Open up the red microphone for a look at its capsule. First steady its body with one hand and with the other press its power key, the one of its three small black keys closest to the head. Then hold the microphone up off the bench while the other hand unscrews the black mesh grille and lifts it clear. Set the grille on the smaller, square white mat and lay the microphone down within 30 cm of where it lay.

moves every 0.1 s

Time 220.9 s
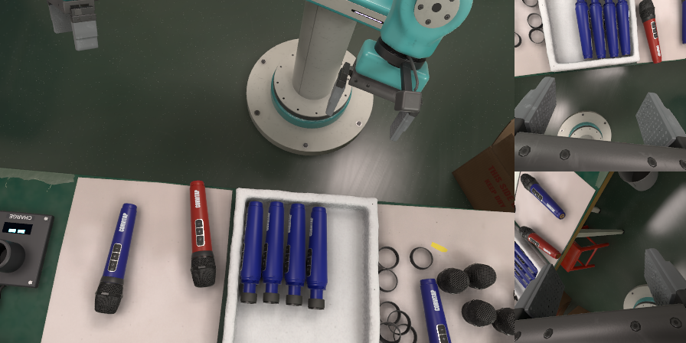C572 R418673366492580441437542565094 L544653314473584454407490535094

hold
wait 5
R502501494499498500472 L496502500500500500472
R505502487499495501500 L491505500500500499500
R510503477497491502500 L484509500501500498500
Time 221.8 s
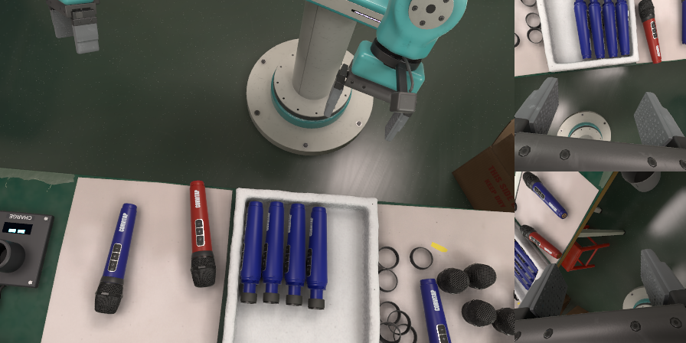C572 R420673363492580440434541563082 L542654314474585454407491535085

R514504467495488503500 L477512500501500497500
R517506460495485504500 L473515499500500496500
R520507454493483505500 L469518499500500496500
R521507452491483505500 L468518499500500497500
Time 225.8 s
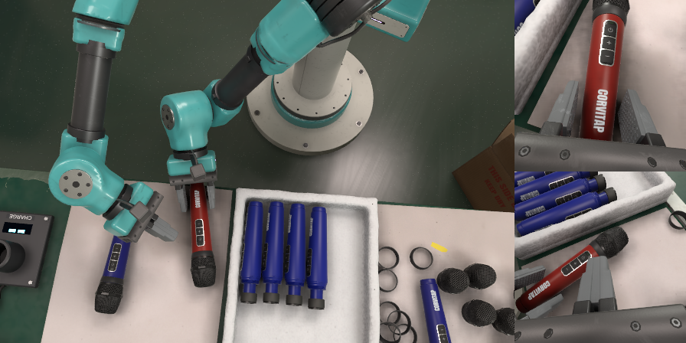C572 R463702278570557458459483410000 L473723297510557419401500488044

R500507501 L500501500500500500460
R500505500 L500500500500500500464
hold
R500501500
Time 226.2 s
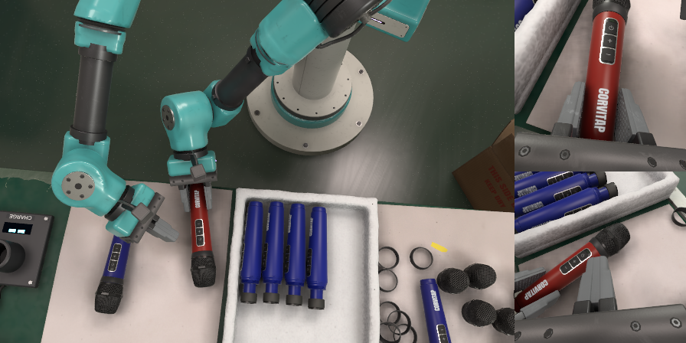C572 R463704278570557458459483410000 L473724297510557419401500488036

hold
hold
hold
R507502499
R516504498
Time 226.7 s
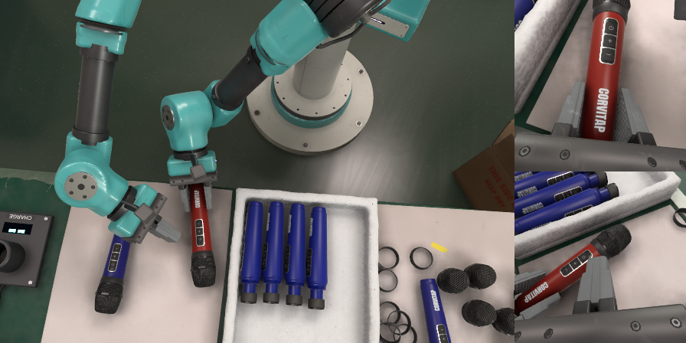C572 R465705278570557458459483410000 L473724297510557419401500488036

R523506497
R526507497
R521511497
R514513498
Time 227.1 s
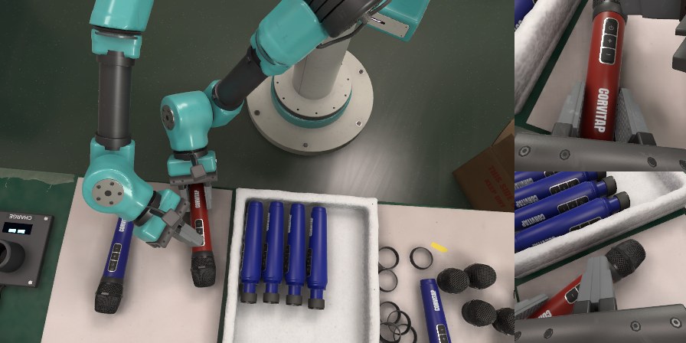C572 R475709277570557458460483410000 L473724297510557419401500488036

R507513499
R502511500
R499510500
R499508500
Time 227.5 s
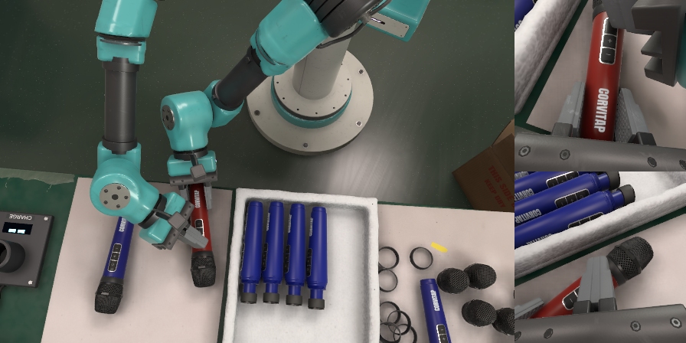C572 R476713277570557458459483410000 L473724297510558419401500488036

R500507500
hold
R500504500
R499498500
R493488501
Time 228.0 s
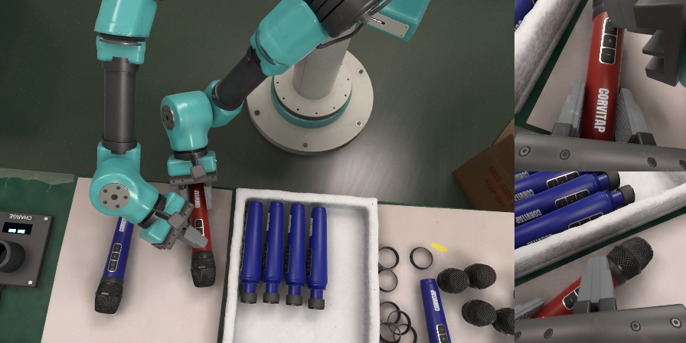C572 R475712277570557458459483410000 L473724297510557419401500488036

R484479502
R472479504
R467484505
R477492503
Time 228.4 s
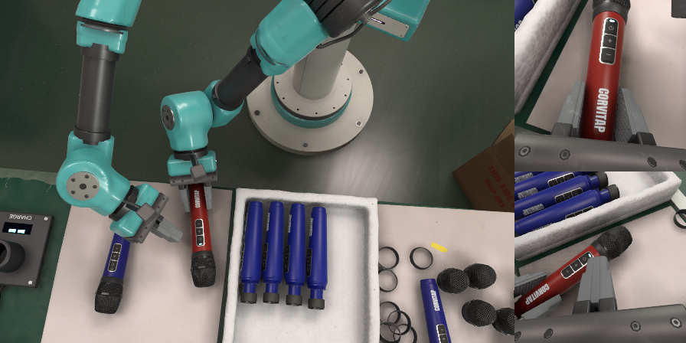C572 R463704279570557457459483410000 L473724297510557419401500488036

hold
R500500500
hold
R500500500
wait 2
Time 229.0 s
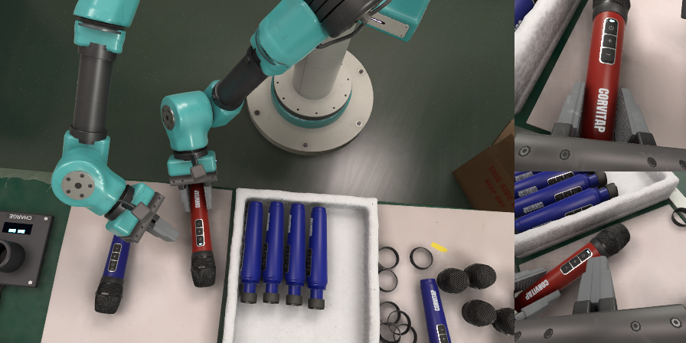C572 R463704279570558458459483410000 L473724297510557419401500488036

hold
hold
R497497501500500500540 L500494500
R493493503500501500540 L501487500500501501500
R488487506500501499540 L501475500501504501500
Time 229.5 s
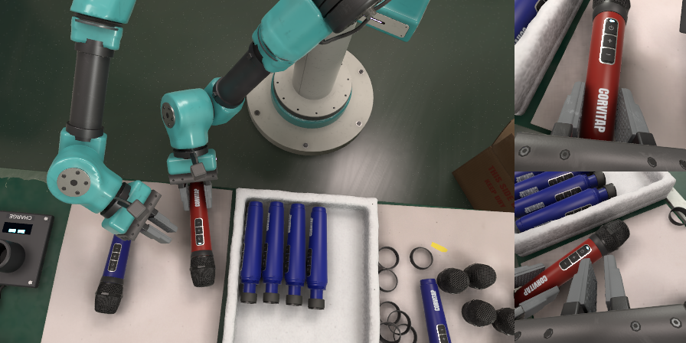C572 R461702279570557457459483410017 L474720297508558419401499489036

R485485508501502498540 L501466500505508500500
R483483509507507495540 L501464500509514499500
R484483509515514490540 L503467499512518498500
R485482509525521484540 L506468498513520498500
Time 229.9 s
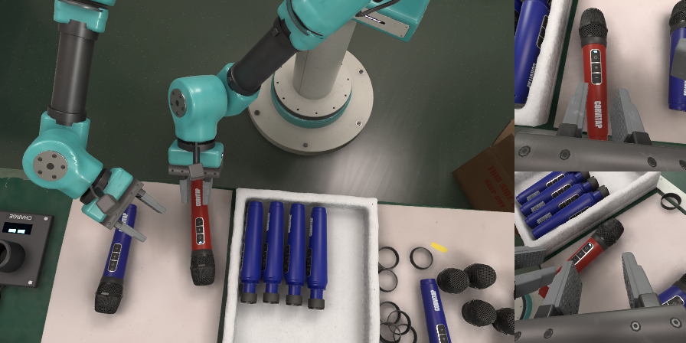C572 R454694284570556455444503417053 L475704297492569428401502512025

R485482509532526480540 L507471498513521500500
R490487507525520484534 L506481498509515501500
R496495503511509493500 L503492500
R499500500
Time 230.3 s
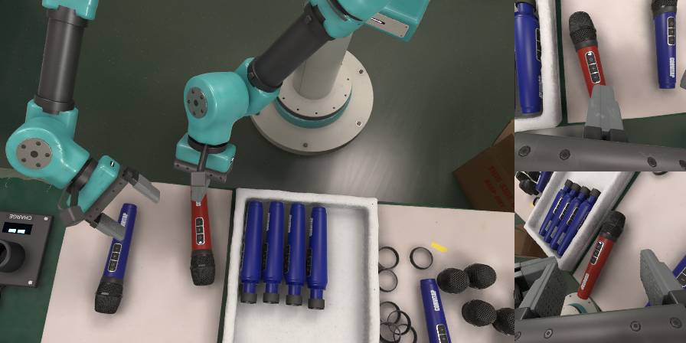C572 R450690286569556455430536438089 L477698296480576438404499529000

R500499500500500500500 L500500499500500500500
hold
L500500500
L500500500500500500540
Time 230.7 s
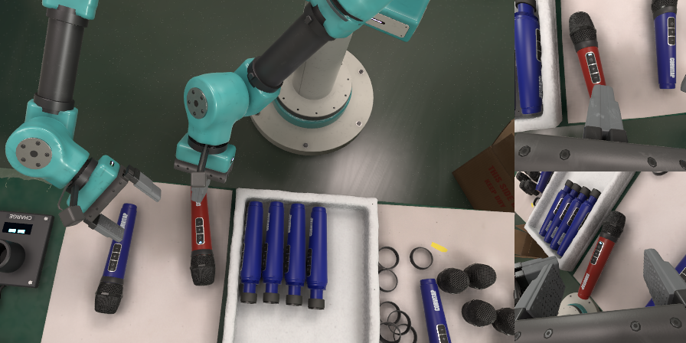C572 R450690286570556455431536438092 L477698296480576438404499529000

L499501500499498500540
L498502500498496500540
L496505502496493500540
L494508502493490501540
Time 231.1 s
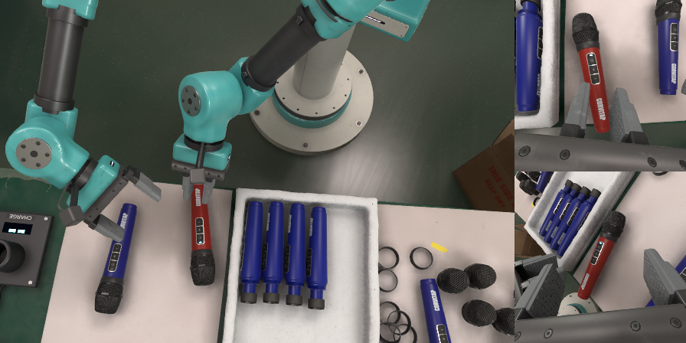C572 R450690286570556455431536438092 L475699297485573433402500521030

L494510502492489501540
L496511501492488501500
L498513501492488501500
L498514501491489502500
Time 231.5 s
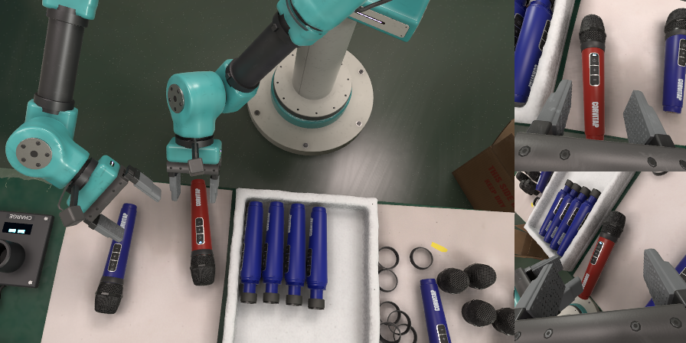C572 R451690286570556455431536438092 L474704297497564423400500503065

L499517501491489502500
L500519500492490502500
L500525500495493500500
L500530500499496499500
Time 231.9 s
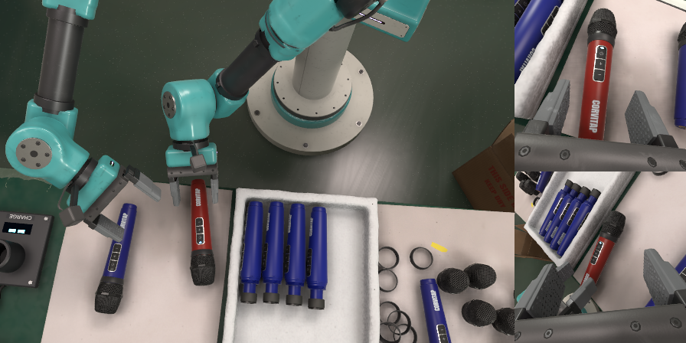C572 R450690286570556455431536438092 L474714297506556418400498491066

L500529500501498498500
L500523500501499498460
L500515500501500499460
L500509500501500500460
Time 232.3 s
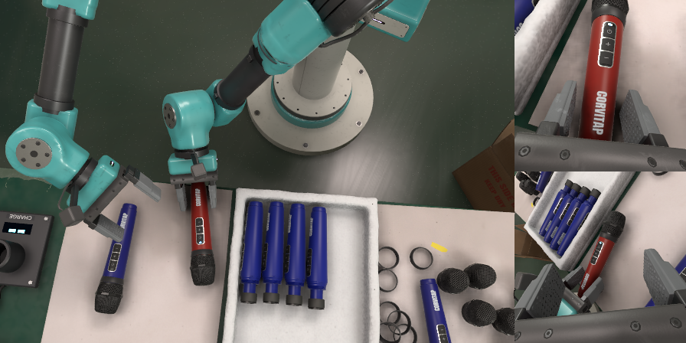C572 R450690286570556455431536438092 L474723297508557419401500490048

L500504500500500500460
L500502501500500500460
L500501500500500500490
L500501500500500500490
L500501500500500500490
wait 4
L500497500
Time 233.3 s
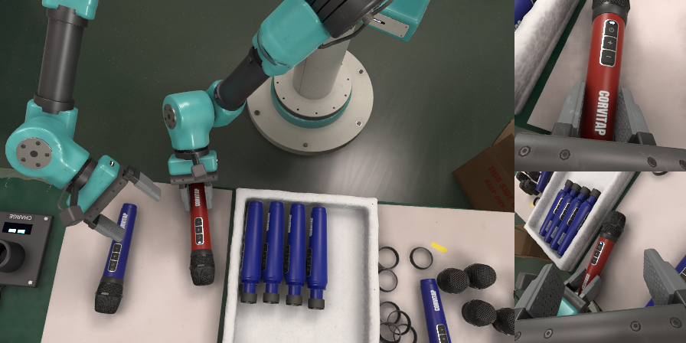C572 R450690286570556455431536438092 L474724297508557418401500490036

L500493500
L500487500
L500484500
L500485500
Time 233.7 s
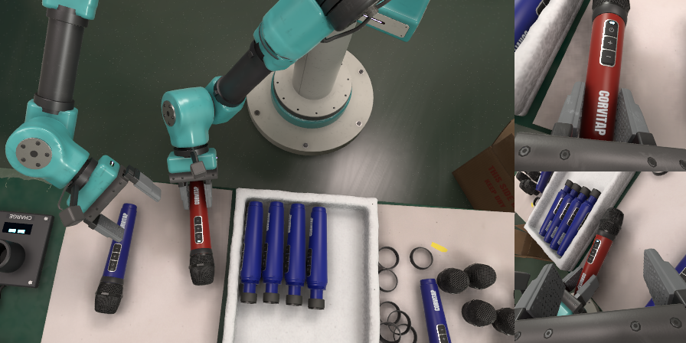C572 R451690286570556455431536438092 L474719297508558419401500490036

L500490501
L500494500
L500497500
L500499500
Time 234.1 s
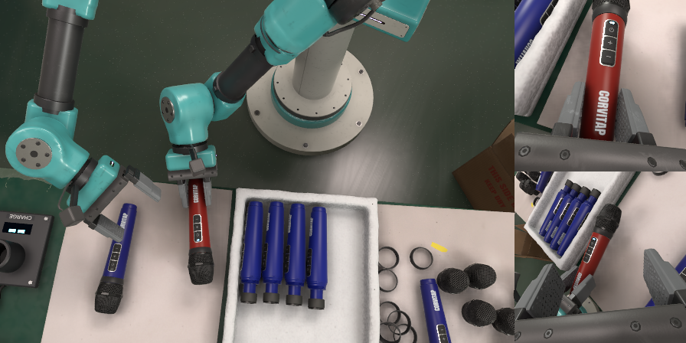C572 R450690286570556455431536438092 L474716297508558419401500490036

hold
R499499500 L500499500
R496496502 L500493500499500500500
R492493504499500501500 L500485500499501501500
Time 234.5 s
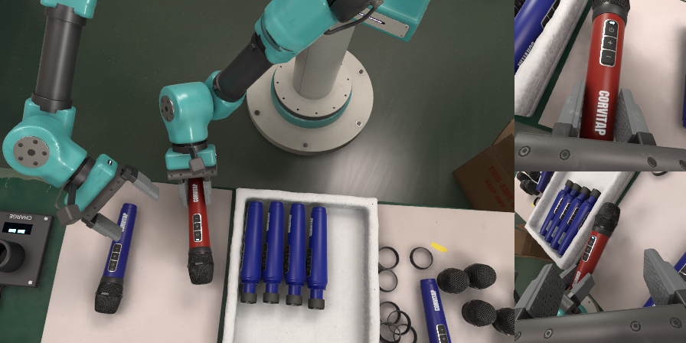C572 R449689286569556455431536438092 L474714297508557418401500490036

R488488506497500501500 L500475500502505500500
R485484508498501500500 L501467499506510500500
R484482509505506497500 L503463499509515499500
R484482509513512491500 L505465499512519498500
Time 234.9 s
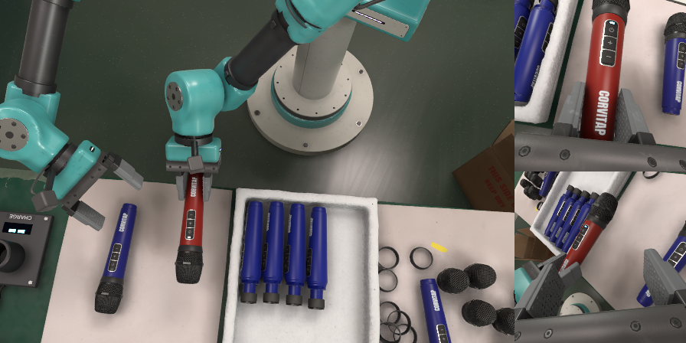C572 R443682290568556452428540444092 L474701297494566425400501508036

R484482510522520484500 L506467499512522499500
R484481510530526479500 L507470498511523500500
R486481510533528476500 L509474497510524501500
R487481510533528475500 L510477497508524502500
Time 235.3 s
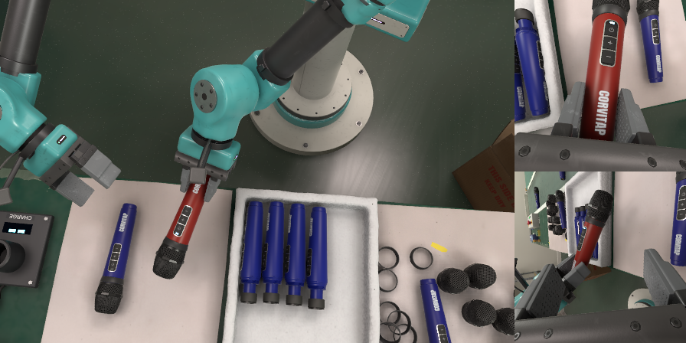C572 R436674295567554450436577498092 L478688296471577444410496542036

R489480511533527475500 L511481497507524503500
R490479512533526476500 L512484497506524505500
R493480512532524476500 L513488496504525506500
R497480512530522477500 L513491496503524506500
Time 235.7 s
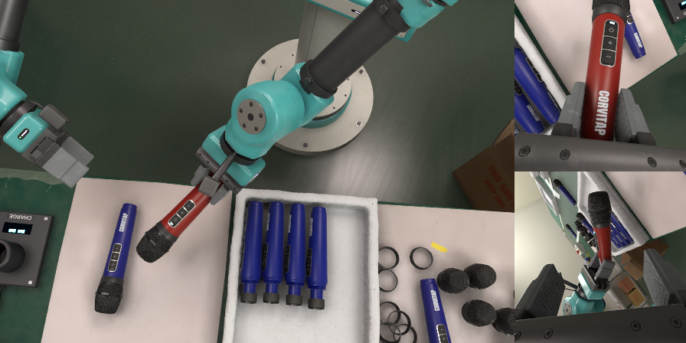C572 R433665300568553450478580555092 L483682295448578466432486572036

R502485510527518480500 L512494496502520506500
R505489508522514484500 L509495496500515507500
R506492506519512487500 L507496496500513507500
R509491506522513485500 L507497497499515508500
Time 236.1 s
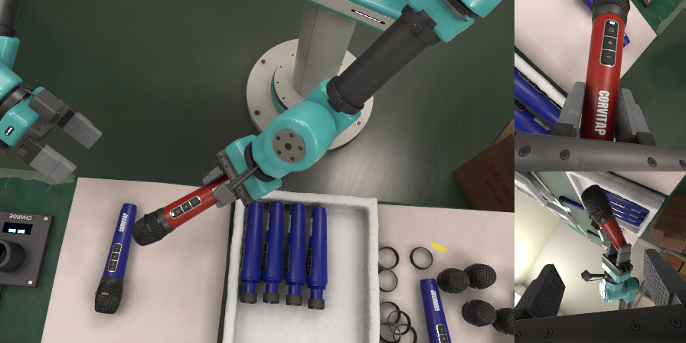C572 R435659303570553452511559580092 L487680294434572481453480586036

R516494505529515480500 L510499496498519510500
R521497504535517477500 L512499496497521513500
R523500503537518477500 L511500496496520515500
R524503501539519478500 L510503497495520517500
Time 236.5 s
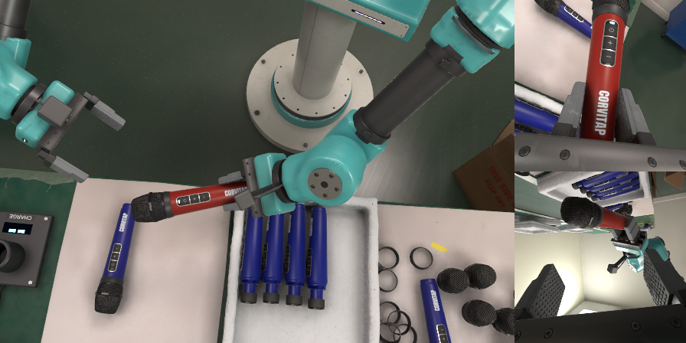C572 R444659305576550459546502589092 L492680293418557502487479597036

R524505500540519479500 L509504498495519518500
R524507499541519480500 L507503498494516518500
R524508497542519480500 L505504499493515519500
R524509496543519481500 L504504500493514519500
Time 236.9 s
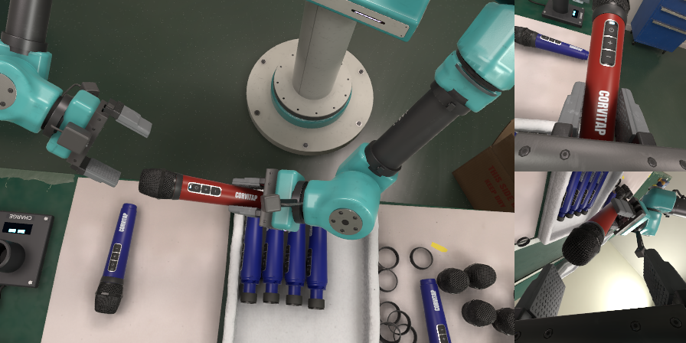C572 R455662304581549467559439553092 L494682292408534519516489598036

R523511496543519482500 L503504501493512517500
R521510497544520484500 L501502501494509514500
R517508497545521485500 L500501500497505510500
R512505497538519487500 L500501500499502505500
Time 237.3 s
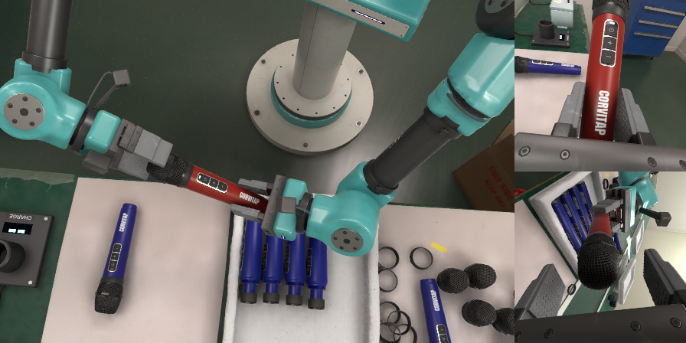C572 R463666302584548473545412485092 L495683292406518528529500596036

R507504498526513491500 L500501500500501502500
R504502499514507495500
hold
R500500500501500500500
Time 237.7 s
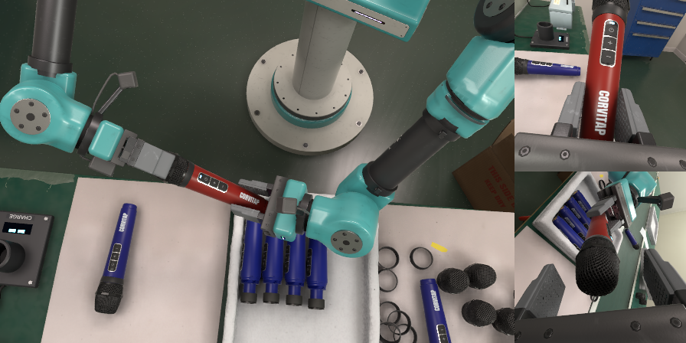C572 R465666302584547474537414465092 L495683292406518529529500596036

hold
hold
R502502499500500500474
R504504497
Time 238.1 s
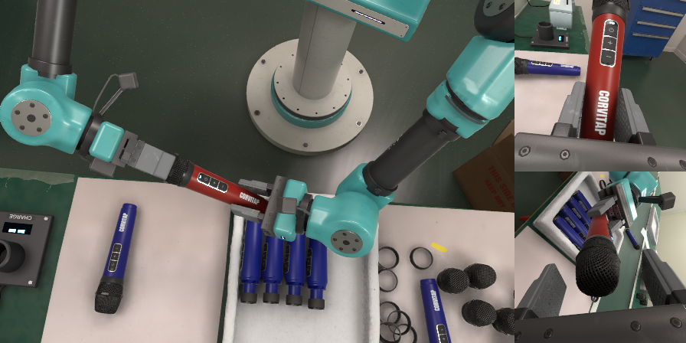C572 R465667301584547474537414465084 L495683292406518529529500596036

R507506495501501500500
R509507494
R510507494501501500500
R509506495501501499500
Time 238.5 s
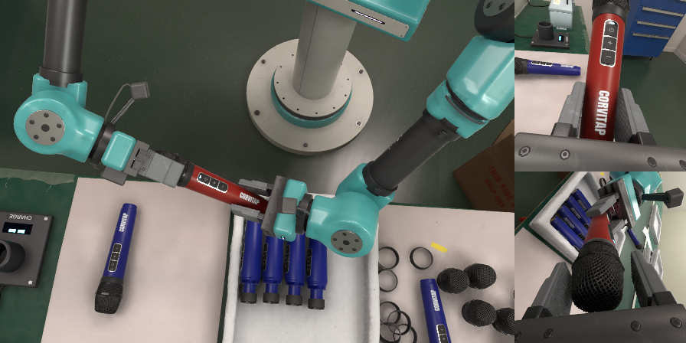C572 R469670299584547474537415463066 L495683292406518529529500596036

R507504497501501499500
R504503498
R502502499
hold
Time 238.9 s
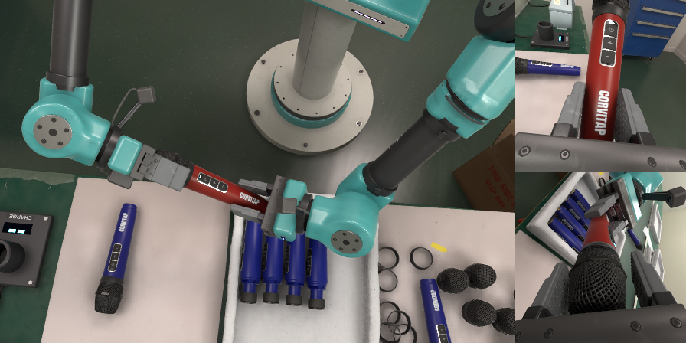C572 R471671298584547473536415462066 L495683292406518529529500596036

R500500500
R500500500500500500480
hold
hold
hold
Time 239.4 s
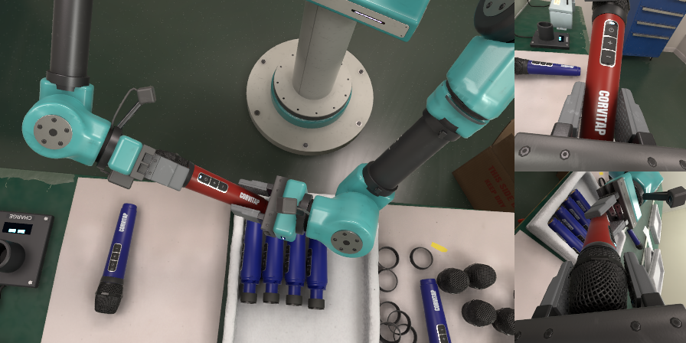C572 R471671298584547473536415462052 L495683292406517529529500596036

hold
hold
R500499500499500501493
R500499500495498502500
R500500500490494503500
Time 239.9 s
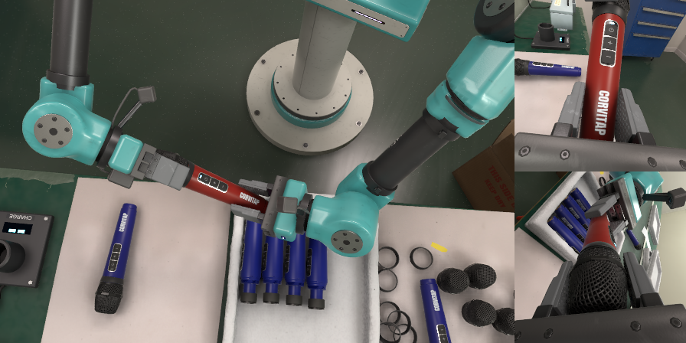C572 R471671298584547473538414467051 L495683292406517528529501596036

R500500500481489506500
R500500500473485508500 L500499500502501500500
R499500500464480511500
R499501500458477513500
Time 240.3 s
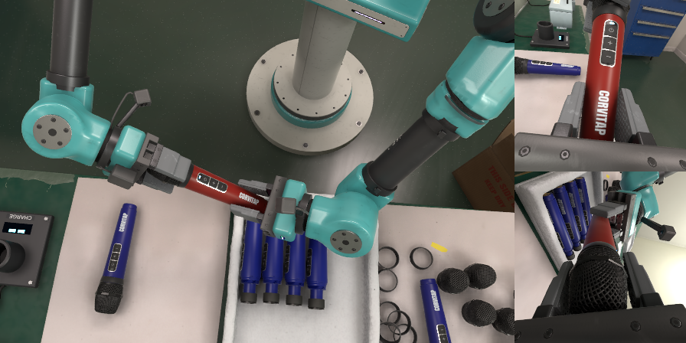C572 R471671298585546473551416517051 L495684292406518529529500596036

R499502501456476515500
R499502501455476515500
R499502500455476515500
R499502499455477515500
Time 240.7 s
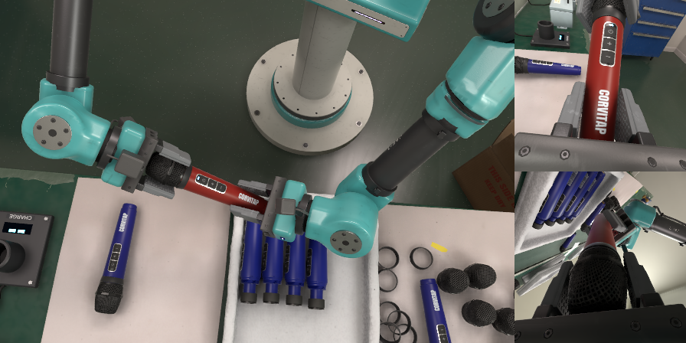C572 R471671298585546475545461580051 L495684292406518528529499596036

R498501499454477515500
R498500499454477515500
R498500499454477514500
R499500499455476514500
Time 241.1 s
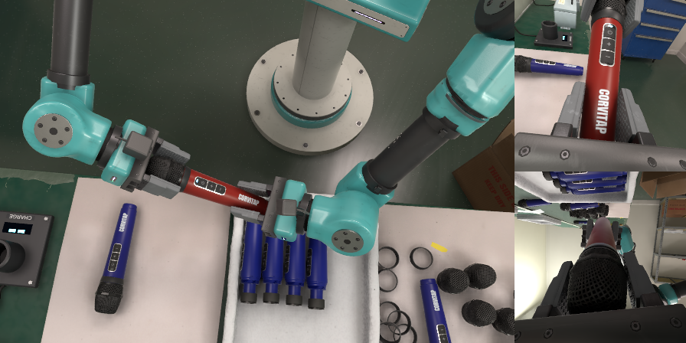C572 R471671298584546473514531594051 L495683291405518526526498597036

R498500499456476514500
R499500499455475515500
R498500500456475515500
R498500499456475515500
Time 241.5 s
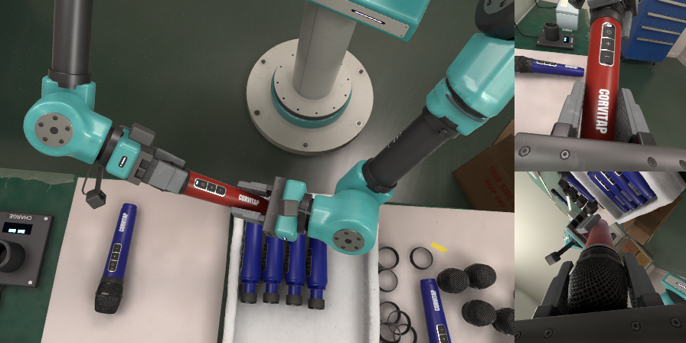C572 R471671298584546472473581551051 L495683291404516525525498597036

R498500499456474515500
R498499499456475515500
R498499499455475516500
R498500499455476515500
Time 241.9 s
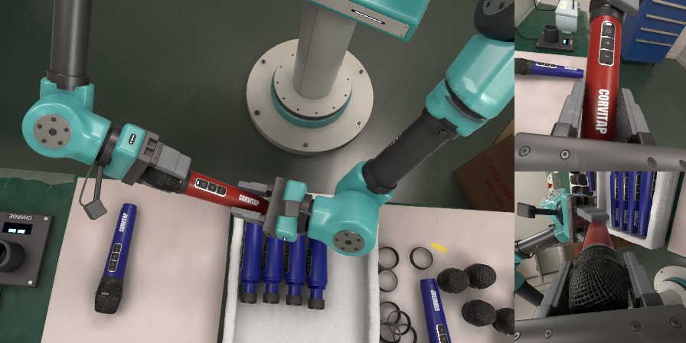C572 R471671298585546474448583477051 L495683291404515526526498597036

R499500498455476515500
R499499498455477515500
R499499498455477515500
R499499498456477515500 L500502504
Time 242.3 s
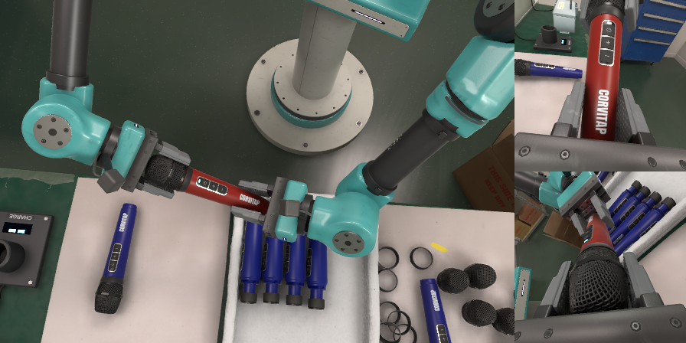C572 R471672298585547474456534417051 L495683291405515527527499596036

R499499498455477514500
R500498498455476514500
R500498499455476514500
R500498500457477513500
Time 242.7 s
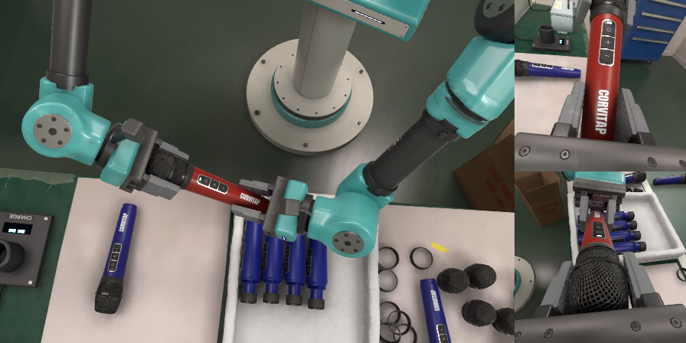C572 R470671298584547473489465407051 L495683292405515529529499596036

R500499500464480511500
R500499500474485508515
R500500500487491505500
R500500501
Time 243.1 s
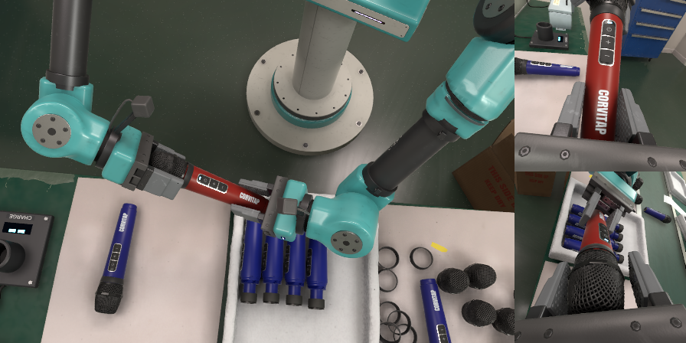C572 R470671298584547473510437423065 L495683292406517529530500595036

R500500501500499501500
R500500500
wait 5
R499500500
hold
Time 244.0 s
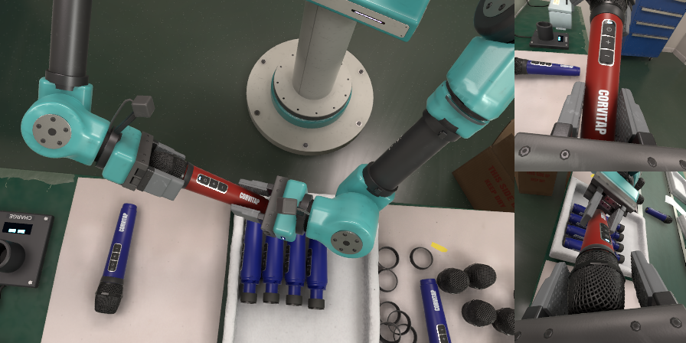C572 R470671298584547474511437423066 L495683292406517529530500595036

hold
hold
R500500500511506497500
R500500500523513493500
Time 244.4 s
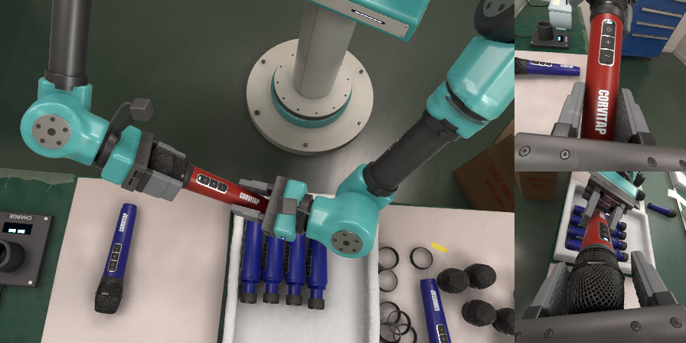C572 R470671298584547474504446416066 L495683292406517529530500595036

R500499500533519490500
R500500500541523488500
R500500501544524487500
R500500500544524486500
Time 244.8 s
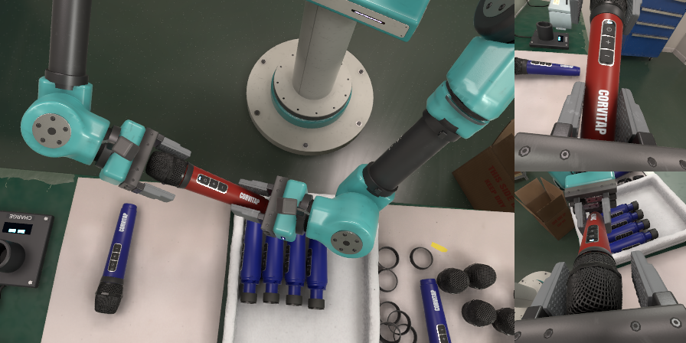C572 R470671298584547473467507406066 L495683292406517529530500595036

R500500500543524487500
R500500500544524487500
R500499500544524487500
R500500500545524487500
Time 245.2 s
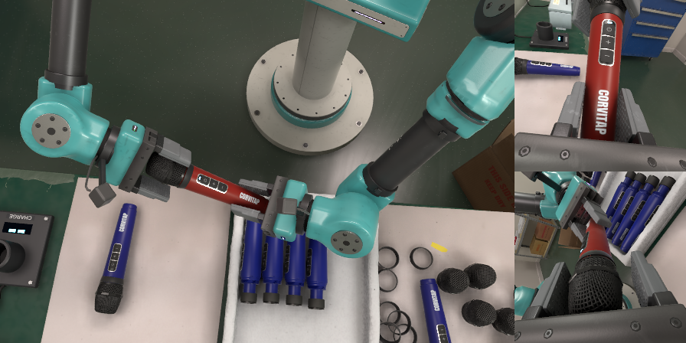C572 R470671298584547474446567448066 L495683292406517529530500595036

R500500500544524487500
R500500500544525487500
R500500500543525487500
R500500500544524487500
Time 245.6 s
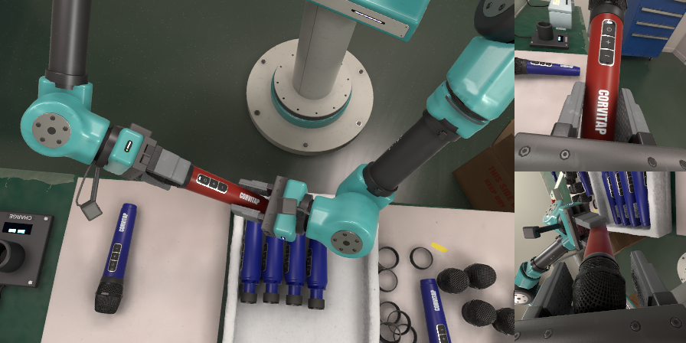C572 R470671298584547473458588522066 L495683292406517529530500595036

R500500500545524486500
R500500500544524487500
R500500500544524487500
R500500500545525487500
